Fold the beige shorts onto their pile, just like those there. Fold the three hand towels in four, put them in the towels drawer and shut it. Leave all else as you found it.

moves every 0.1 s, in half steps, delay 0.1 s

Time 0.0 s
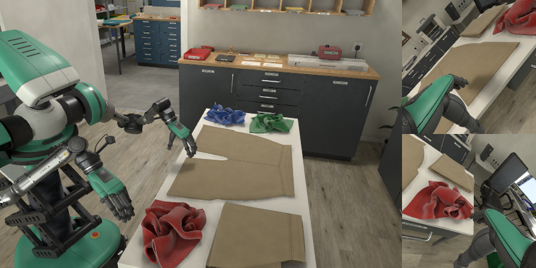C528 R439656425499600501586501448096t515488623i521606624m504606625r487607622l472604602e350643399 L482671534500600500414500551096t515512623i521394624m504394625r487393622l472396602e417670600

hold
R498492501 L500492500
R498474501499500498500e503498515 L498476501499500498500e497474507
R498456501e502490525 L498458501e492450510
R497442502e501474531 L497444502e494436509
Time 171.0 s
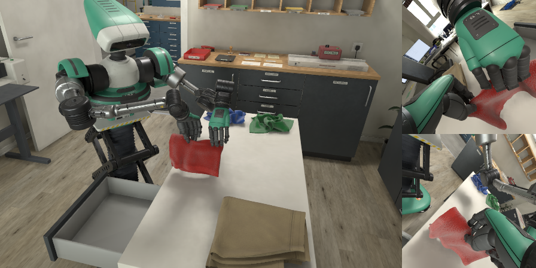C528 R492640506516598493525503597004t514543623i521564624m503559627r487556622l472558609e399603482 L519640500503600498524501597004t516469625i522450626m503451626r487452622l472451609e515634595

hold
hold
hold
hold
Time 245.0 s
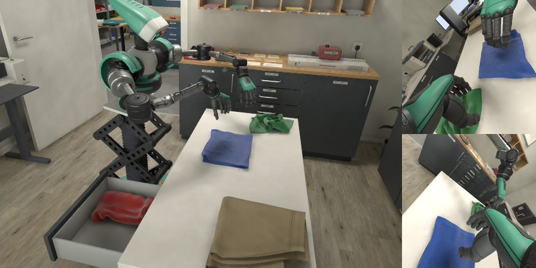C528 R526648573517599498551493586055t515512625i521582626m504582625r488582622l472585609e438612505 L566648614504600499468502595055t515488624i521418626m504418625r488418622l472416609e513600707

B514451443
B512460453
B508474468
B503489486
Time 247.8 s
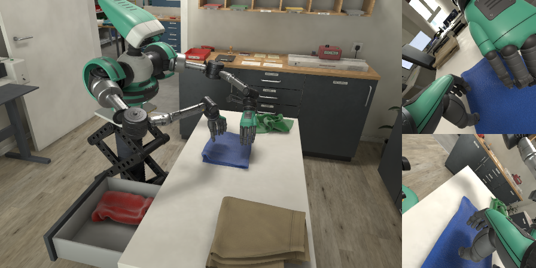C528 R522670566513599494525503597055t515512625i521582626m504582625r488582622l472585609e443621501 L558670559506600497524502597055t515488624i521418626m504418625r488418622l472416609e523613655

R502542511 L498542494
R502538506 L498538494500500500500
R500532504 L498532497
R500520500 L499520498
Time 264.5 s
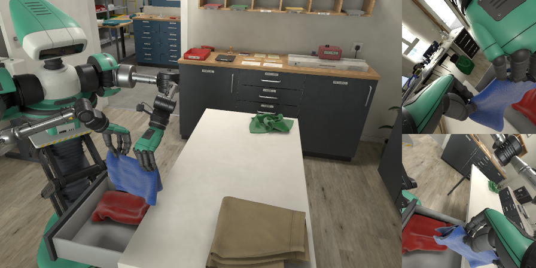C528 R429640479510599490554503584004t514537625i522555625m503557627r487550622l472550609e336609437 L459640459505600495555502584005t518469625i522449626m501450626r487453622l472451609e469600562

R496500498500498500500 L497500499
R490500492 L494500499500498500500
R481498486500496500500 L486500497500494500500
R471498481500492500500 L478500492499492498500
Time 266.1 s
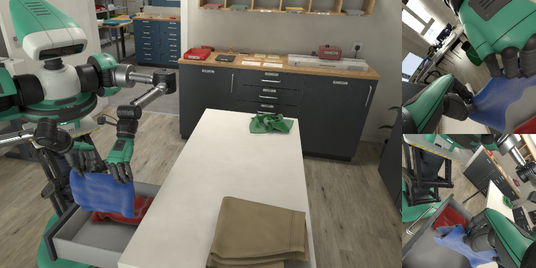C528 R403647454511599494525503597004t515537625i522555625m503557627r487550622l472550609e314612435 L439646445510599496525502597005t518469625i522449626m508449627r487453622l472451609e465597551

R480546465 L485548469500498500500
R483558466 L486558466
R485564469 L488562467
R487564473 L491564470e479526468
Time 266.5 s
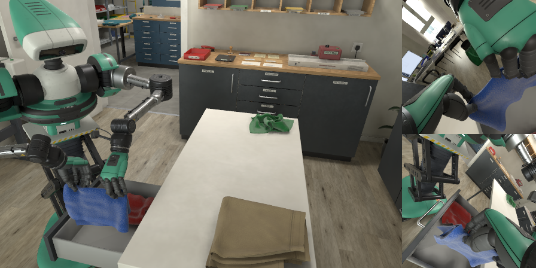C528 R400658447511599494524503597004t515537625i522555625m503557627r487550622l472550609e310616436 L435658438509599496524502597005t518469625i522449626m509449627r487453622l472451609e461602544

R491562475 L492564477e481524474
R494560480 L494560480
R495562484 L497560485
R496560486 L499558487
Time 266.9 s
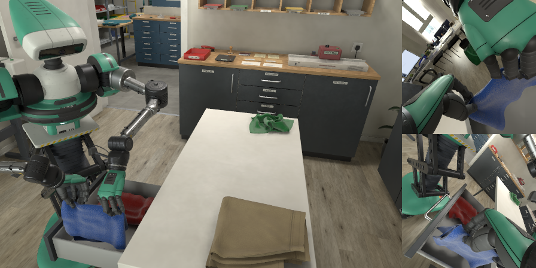C528 R398671442511599494525503597004t515537625i522555625m503557627r487550622l472550609e309620437 L433671434510599496524501597005t518470625i522449626m509449627r487453622l472451609e457608538

R496552486500500500500e504510502 L499552487
R496544486 L497544485
R496532483 L498532482
R495522482 L497522481
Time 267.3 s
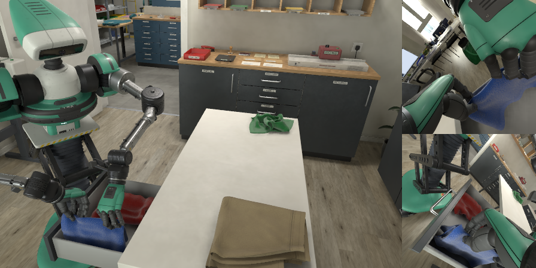C528 R397681439511599494524503597004t515537625i522555625m503557627r487550622l472550609e310622438 L433681430510599496524501597005t518470625i522449626m509449627r487453622l472451609e453613535

R494514480 L497512481
R495508482 L497506485
R497504488 L498502489
R498502494 L500502493
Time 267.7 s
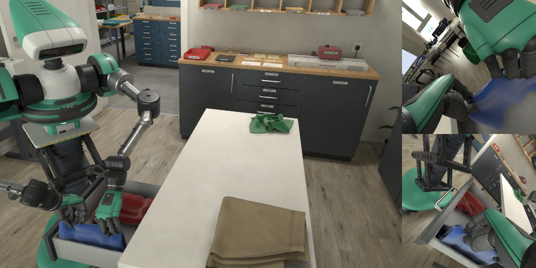C528 R396683435511599494524503597004t515537625i522555625m503557627r487550622l472550609e310623438 L432683427510599496524501597005t518469625i522449626m509449627r487453622l472451609e450615532

R499500498
hold
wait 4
R499492491486502504500 L499492491486500504500
R497486481471502507500 L498486482472500508500e515506519
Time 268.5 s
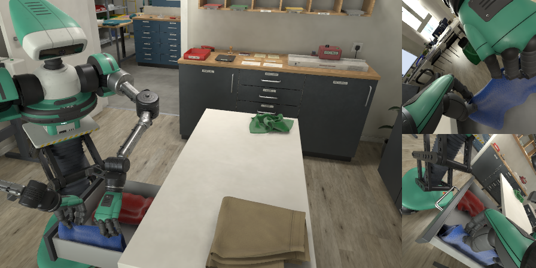C528 R396683435511599493524504597004t515537625i522555625m503557627r487550622l472550609e310622437 L432683426510599495524503597005t518469625i522449626m509449627r487453622l472451609e450616532

R497482476465500508500 L499482479466500510500
R497484481468500509500 L499482479468500509500
R499488487480502506500 L499490487479500504500
hold
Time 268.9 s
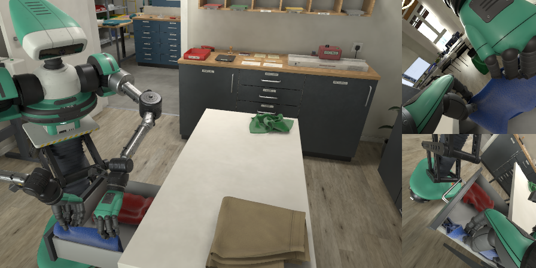C528 R395680430505595471523527593003t515537625i522555625m503557627r487549622l472550609e310618436 L431680420504596473524526594005t518469625i522448626m509449627r487453622l472451609e452618536

R499498498498500501500
hold
hold
hold
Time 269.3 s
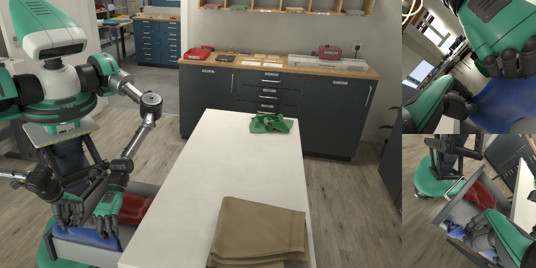C528 R395679429505595469523529593003t515537625i522555625m503557627r487549622l472550609e310618436 L431680420504596471524527593005t518469625i522448626m509449628r487453622l472451609e452618536

hold
R499500503 L501500502
R499502503 L501500502498500501500
R499504506498500501500 L500504504
R500506507 L503506508498500501500
R502508511497500499500 L505508511498500501500
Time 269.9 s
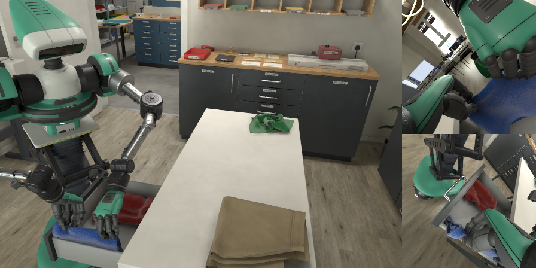C528 R395680430504595469523529593003t515537625i522555625m503557627r487549622l472550609e310619436 L431680421503595470523528593005t518469625i522448626m509449628r487453622l472451609e453619537

R504510514496500500500 L504510514496500500500
R503510519496500500500 L505510518
R504510521496500500500 L504508521496500500500
R503508524496500500500 L506506525497500502500
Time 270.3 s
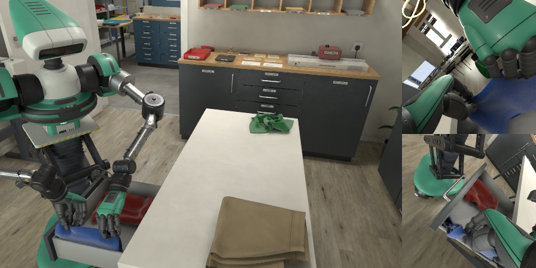C528 R396682433504594466523532592003t515537625i522554625m503557627r487549622l472550609e311620437 L432682424503595468523530592005t518469625i522448626m509449628r487453622l472451609e455622541

R507506529496500500500 L508506528497500502500
R508504531494500502500 L509504530494500502500
R506504532 L509506532494500502500
R507506533497500502500 L507506533496500500500
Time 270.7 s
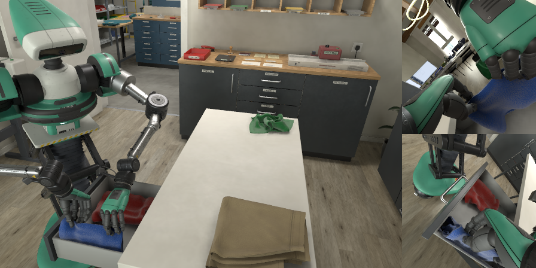C528 R398684438503593463523535591003t515537625i522554625m503557627r487549622l472550609e312621437 L433684429502594465523534591005t518469625i522448626m509448628r487453622l472451609e458625548

R507508533496500500500 L507506533496500500500
R507508533496500500500e509500499 L509508532
R506512532 L509512532497500502500
R508514531498500501500 L508516531m496514492
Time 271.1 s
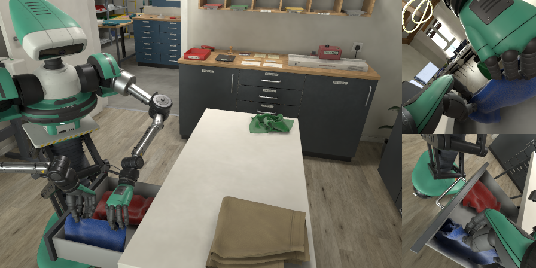C528 R399686445503592460523538590003t515537625i522554625m503557627r487549622l472550609e314621437 L435685436502593462523536590005t518468625i522448626m509448628r487453622l472451609e460628556

R508518531497500502500 L508518531498500501500
R508520531 L508518531496500500500
R506520532497500499500 L508520531
R506520532 L508522531
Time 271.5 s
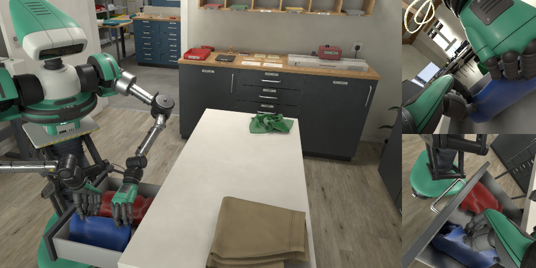C528 R401690452502591459522540589003t515537625i522554625m503557627r487549622l472550609e317624438 L437690443501592460522538590005t518468625i522448626m509448628r487453622l472451609e461631563

R507522529 L507522529
R507526529 L508524528
R507526529 L508526528
R506526527 L508526528
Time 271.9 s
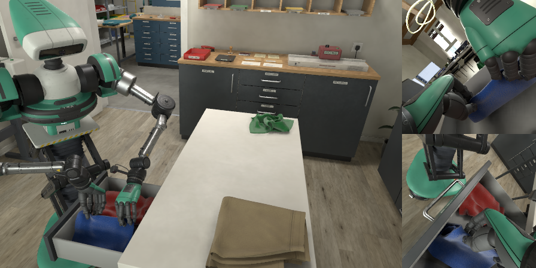C528 R403695458502591458522540589003t515537625i522554625m503557627r487549622l472550609e320627439 L438695449501592460522538590005t518468625i522448626m509448628r487453622l472451609e461633568

R506526527 L506526527
R505524526 L506524525
R505522523502500499500 L506522525
R504520521 L506520520503500501500
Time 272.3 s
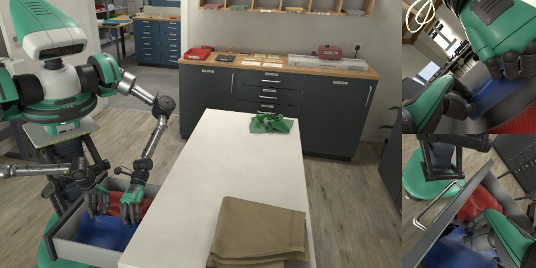C528 R404700464502591458522540589003t515537625i522554625m503557627r487549622l472550609e322630441 L440700455501592460523539589005t518468625i522448626m509448628r487453622l472451609e460635572

R503518519503500501500 L505518518504500500500
R503512515504500500500 L504512514
R502510511 L503510512502500499500
R502506506 L502506506
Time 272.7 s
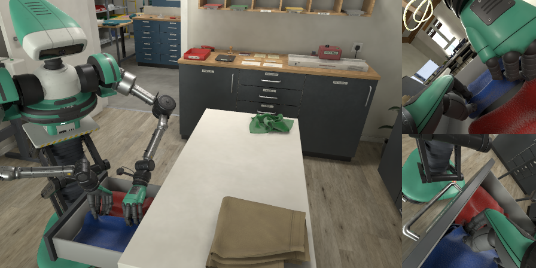C528 R405704468502592461522538590003t515537625i522554625m503557627r487549622l472550609e324632442 L441704459501593462523536590005t518468625i522448626m509448628r487453622l472451609e461635574

R500504504 L500504504
hold
hold
hold
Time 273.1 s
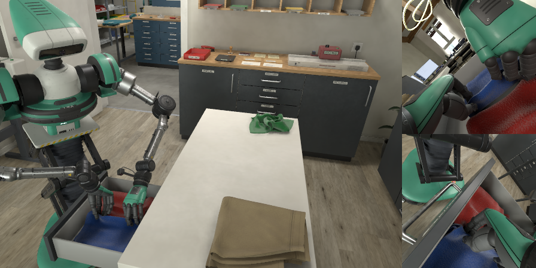C528 R405705468503592461522537590003t515537625i522554625m503557627r487549622l472550609e324633443 L441705459502593463523536590005t518468625i522448626m509448628r487453622l472451609e460635575

hold
L500498500502500499500
R497496499503500498500t503529487i498487494m501489494r500501500l500502501 L502496499504500500500t500468487i497518492m496511493r500497500l500497500
R499494498508500497500t501510495i499500498m501501497r500507500l498510502 L501494497506500498500t498486495i499500499m496500497r500489501l498489501
R499494498508500497500t500490499i500514500m501514499r500518500l500516501 L499494498509500499500t497505499i499486500m497485498r499480501l499478501
R499494498511500498500t501483500i500516500m501514499r500520500l501520500 L498494497511502498500t497511499i498482499m499482498r500481500l501478500
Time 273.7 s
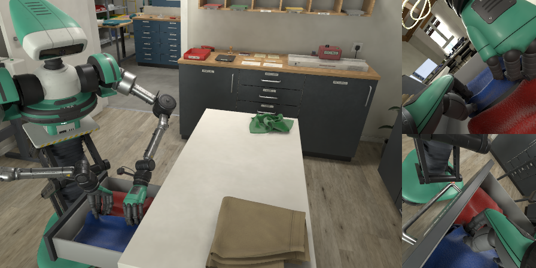C528 R405704468504593464523534591007t514537624i521557625m504560626r487554622l471557610e322632442 L441704459502594466523533592008t517468625i523445627m505445627r487446622l471444610e462633573

R500492496511500498500t501482501i500515500m500512499r501515499l501513499 L498494497509502496500t498513500i498483499m499484499r501488499l502486499
R500492496508500497500t500490500i500507500m500505499r500508499l501507499 L499494498508500497500t499509500i499490499r501492499
Rt500497500i500502500l501504499 L498496501506500498500t500502500i500497499m500497500
Rt500501500i500499500m500499500r500501500
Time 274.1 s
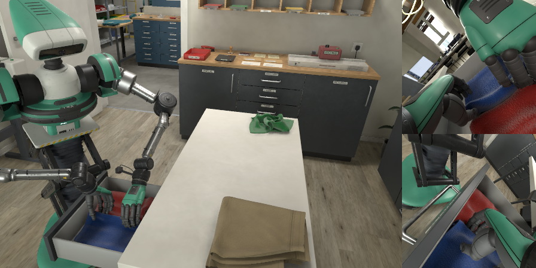C528 R405703468505595470523528593038t515520624i521573625m504573625r487572621l472573609e321632442 L441703459504596472524526594038t515480624i520427625m504427625r488428622l472426609e463630570

Li500501500
hold
Lm500501500
R500496500502500499500 L500498500
R500492500 L500494500503500501500
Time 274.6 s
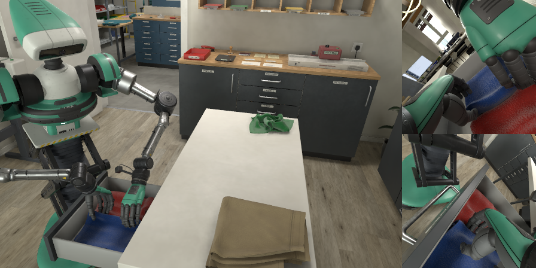C528 R405703468505595470523528593036t515521624i521573625m504572625r488573621l473575609e320632442 L441703459504596473524526594037t515479624i521428625m504428625r488427622l472425609e463629569

R500486500504500500500 L500486500504500500500e507482493
R500480500506500498500 L499478498506500498500e509478492
R500472500508500497500e493486493 L500472500508500497500e509474492
R498464501511500498500 L500466500509500496500e511470491
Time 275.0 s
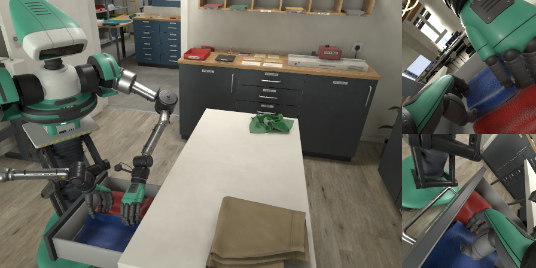C528 R405700468506596474524524594036t515521624i521573625m504572625r488573621l473575609e319631441 L441700459504597476524522594036t515479624i521428625m504428625r488427622l472425609e465625568

R500458500511500498500 L500458500512500497500
R500458500512500497500 L498456501512500497500
R499456498512502497500 L500454500512500497500
R498456497512504500500 L501454502511498498500
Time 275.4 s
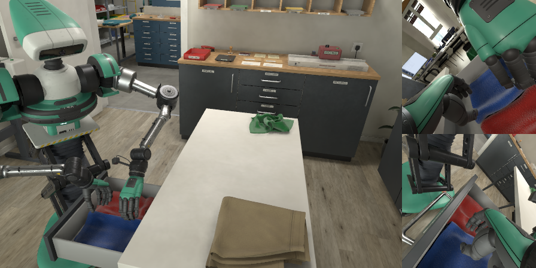C528 R405691468509598482524515596036t515521624i521572625m504572625r488573621l473575609e317628440 L441691459507598484524514596036t515479624i521428625m504428625r488427622l472425609e467618566

R501452494511508498500 L500450504509496499500
R502452489509512499500 L504446509507494500500
R501450483507514500500 L505444516506492501500
R501448480509516499500 L506444520506492501500
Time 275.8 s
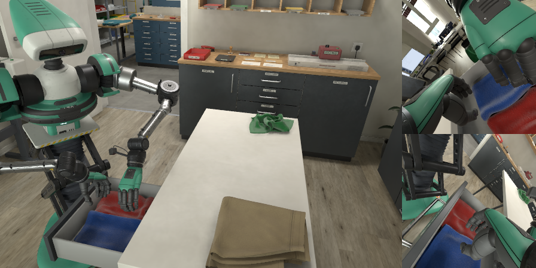C528 R405681467508599489531508595036t515521624i521572625m504572625r488573621l473575609e314626439 L441680461508599490521508597036t515479624i521428625m504428625r488427622l472425609e468613567

R501450476509516499500 L507444522506492501500e507466519
R504450473509514499500 L506444525506492501500
R506450472509514499500 L508446528506492501500
R504456473507514500500 L509450530507492500500
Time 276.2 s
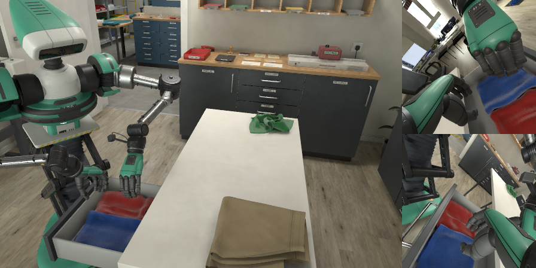C528 R406670461508599494541502591036t515521624i521572625m504572625r488573621l473575609e312622438 L443668466507600494515505599036t515479624i521428625m504428625r488427622l472425609e470606572

R507458474506518501500 L511452531506492501500
R509458477506520501500 L512456533504490502500
R510460482504522502500e496480493 L518460536502488503500
R512462482504526502500 L525462539502486503500
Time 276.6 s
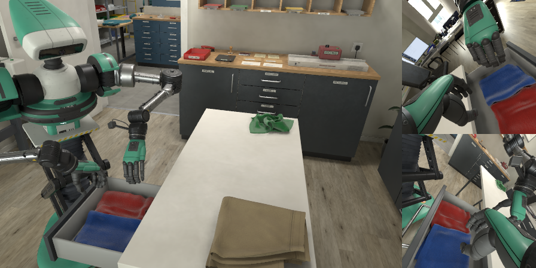C528 R408661456507600498553498585036t515521624i521572625m504572625r488573621l473575609e311619436 L445658473506600498508502600036t515479624i521428625m504428625r488427622l472425609e471602580

R516464480502528503500 L534462542502484503500
R518464479502528503500 L542464547502484503500
R520466483502528503500 L549466550500484504500
R521468481502528503500 L552468552500484504500
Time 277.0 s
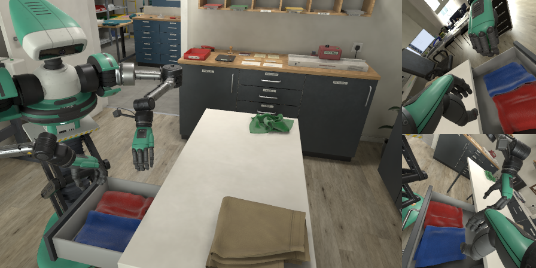C528 R411653452504600499570498572036t515521624i521572625m504572625r488573621l473575609e312616436 L453650483504600499496501600036t515479624i521428625m504428625r488427622l472425609e470600592

R521470481502526503500 L555472553502486503500
R521474484502524503500 L554476551502488503500
R519478488499520503500 L546480542500488504500
R515484490499516503500 L538486533501490502500
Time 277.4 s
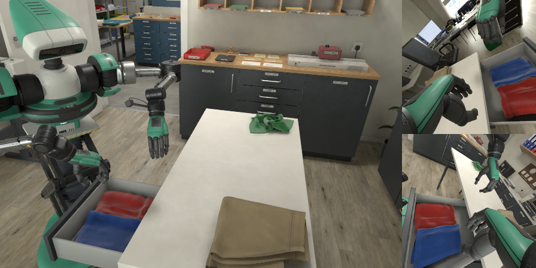C528 R415647448501600500582499557036t515521624i521572625m504572625r488573621l473575609e315613435 L464645494501600500486500599036t515479624i521428625m504428625r488427622l472425609e467599603

R509490492500510500500 L527490523
R504494495500506500500 L514494515500496500500
L506498506
hold
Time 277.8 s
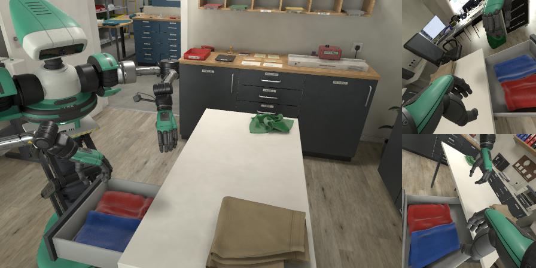C528 R417645447500600500586500551036t515521624i521572625m504572625r488573621l473575609e316613435 L469643498500600500481500598036t515479624i521428625m504428625r488427622l472425609e466598607

R501500502500500500500
hold
R503500501t500502500i500499500m500498500r500498500l500497500 L501498502t500498500i500502500m500503500r500503500l500502500
R510498501500506500500t500505500i500496500m500495500r500495500l500495500 L511498502t500496500i500504500m500505500r500505500l500504500
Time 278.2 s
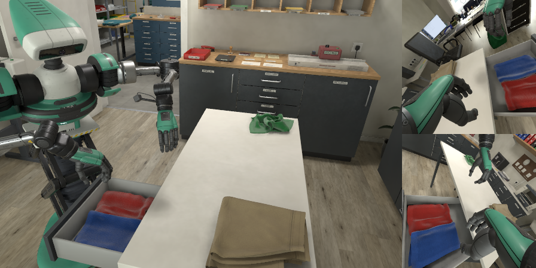C528 R417645447500600500586500551036t515521624i521572625m504572625r488573621l473575609e316613435 L469643498500600500481500598036t515479624i521428625m504428625r488427622l472426609e466598607

R520496501499512498500l500495500 L525496505500496500500t500496500m500505500r500505500l500505500
R535494503501520497500t500504500i500496500m500496500r500496500l500496500 L546496509499492498500t500496500i500504500r500504500e498492504
R551494505500528496500t500501500i500500501m500499500 L565494513499490498500t500498500i500501500m500501500r500502500
R562492508498532497500t501509498i500496499m500498499l500499500e539488501 L576492515496490498500t500491498i500505499m500503499
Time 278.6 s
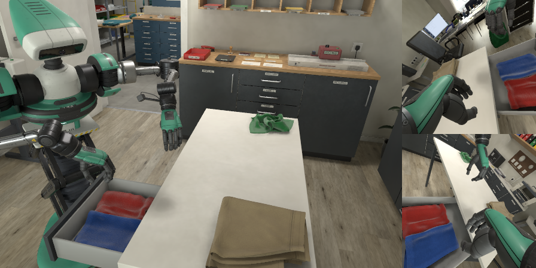C528 R423645447501600500591499541026t515527624i521568625m504567625r488567621l473569609e321612435 L477642500501600500477501597026t515474624i521433625m504433625r488433622l472431609e465597608

R564492507498534497500t500501500i500499500m499500500e544486502 L579492516496488498500t499500500i501500500m500501500
R564492507500534496500t500506499i500496499m500498500e545488504 L581492515496488498500t500494499i500503500m500502500
R562492508500534496500t499496501i500500501m500500501 L580492513498488497500t500503501i500499501m500499500
R562492508497534495500 L578492514498488497500
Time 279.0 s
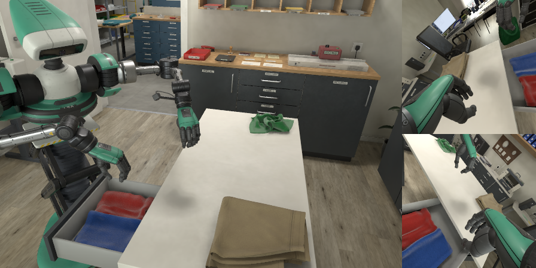C528 R437643449503600499598497517019t515531623i521565625m504565625r488567621l473569609e331610436 L494641503502600497469503595020t515469623i521435625m504435625r488433622l472431609e465598609

R564492507497534495500m500501500 L579492516498488497500
R564492507500534496500 L579492516498488497500
R562492508500534496500 L579492516496488498500
R562492508497534495500 L578494514496488498500
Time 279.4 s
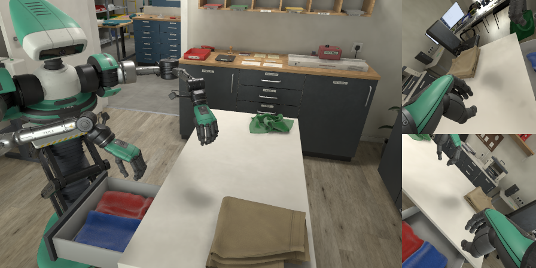C528 R451642450505600497600495492024t515527624i521566626m504566625r488567621l473569609e343608440 L511639506504600496461505592024t515472624i521434626m504434625r488433622l472431609e466598607

R558492508497532495500 L570494512498488497500
R544494505498524497500 L554494510498492497500e504492488
R525496503499514498500 L535494506498494497500
R510498501499506498500 L517496504
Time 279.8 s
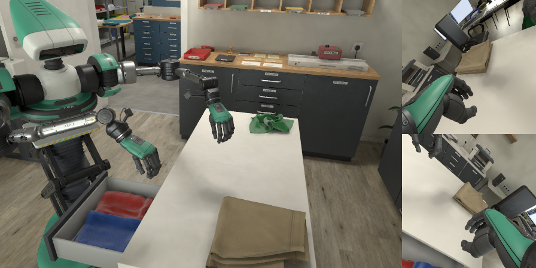C528 R462640451506600494596493472024t515527624i521566626m504566625r488567621l473569609e353606444 L525638509506600494455508589024t515473624i521434626m504434625r488433622l472431609e467597604

R503500501
hold
hold
hold
B498504503
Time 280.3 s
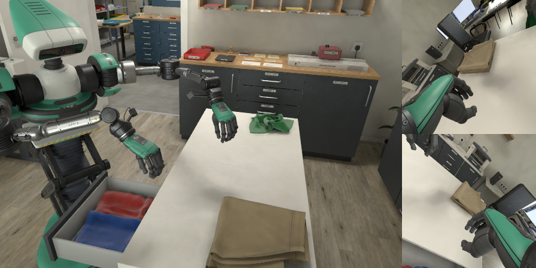C528 R463640451507600494595492471024t515527624i521566626m504566625r488567621l473569609e353606445 L526638509506600494454508588024t515473624i521434626m504434625r488433622l472431609e467597604

B496512508
B492522513
B489530518
B487536523
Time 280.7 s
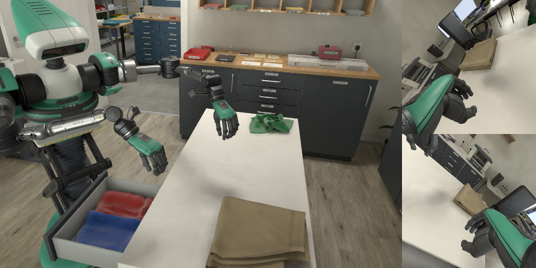C528 R468641460507600495596492473024t515527624i521566626m504566625r488567621l473569609e361606453 L530638519507600495451508587024t515473624i521434626m504434625r488433622l472431609e469597616

B485541526
B483544528
B483545528
B483544528
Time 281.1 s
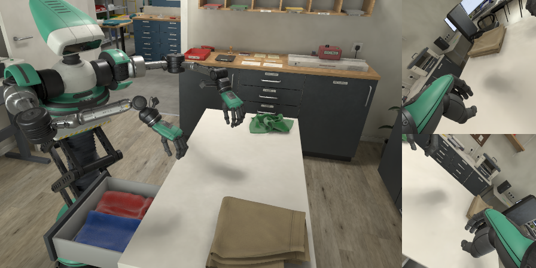C528 R485641488507600495598492481024t515527624i521566626m504566625r488567621l473569609e378606472 L541638552507600495445508583024t515473624i521434626m504434625r488433622l472431609e473597643

B484542527
B486539525
B488533521
L498498497 B491526516
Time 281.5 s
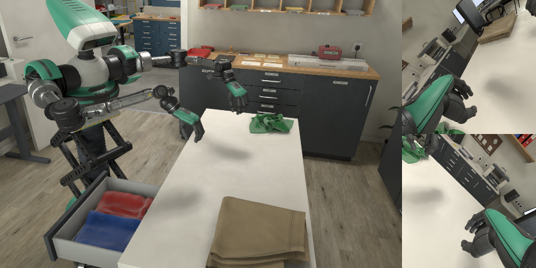C528 R498640516508600495599492489024t515527624i521566626m504566625r488567621l473569609e393606490 L549638584507600495438509578024t515473624i521434626m504434625r488433622l472431609e474597668

B494517511
B497508506
B501504504
B507508507
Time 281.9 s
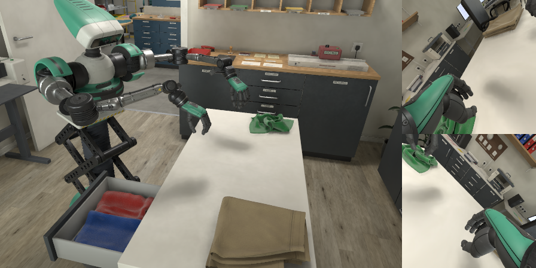C528 R502640526508600495599492492024t515527624i521566626m504566625r488567621l473569609e397606496 L552638596508600495436509576024t515473624i521434626m504434625r488433622l472431609e474597676

B514516513
B520524519
B525531525
B529536529
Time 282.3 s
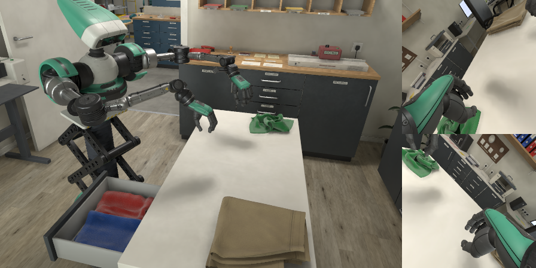C528 R515640534508600496600492496024t515527624i521566626m504566625r488567621l473569609e414606501 L561638606508600496433508574024t515473624i521434626m504434625r488433622l472431609e482597684

B532539532
B534541534
B535542536
B535542536
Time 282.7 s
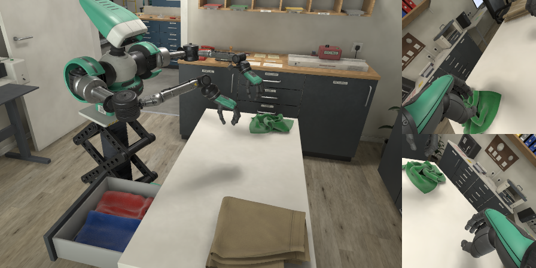C528 R542640555508600497599492506024t515527624i521566626m504566625r488567621l473569609e446606512 L581638631508600497426508567024t515473624i521434626m504434625r488433622l472431609e495597702

B533541534
B530537530
B527532527
B522526522
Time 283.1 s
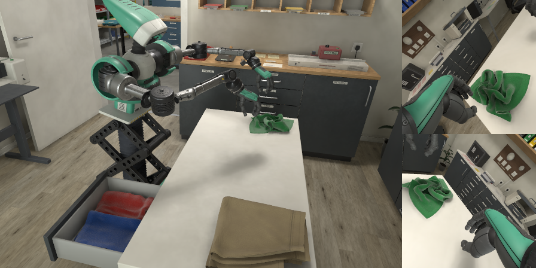C528 R568641579508600497598492516024t515527624i521566626m504566625r488567621l473569609e475606526 L599638658508600497420508559024t515473624i521434626m504434625r488433622l472431609e505597719

B516519516
B510512510
hold
hold
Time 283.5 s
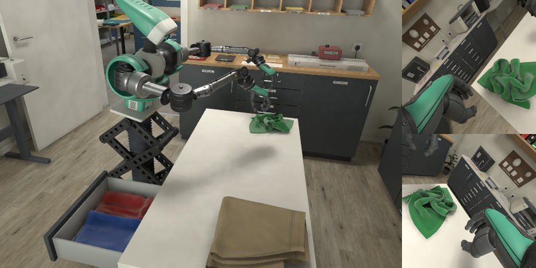C528 R578641590508600498598492520024t515527624i521566626m504566625r488567621l473569609e484606531 L606638671508600498417508555024t515473624i521434626m504434625r488433622l472431609e508597725

hold
hold
hold
hold
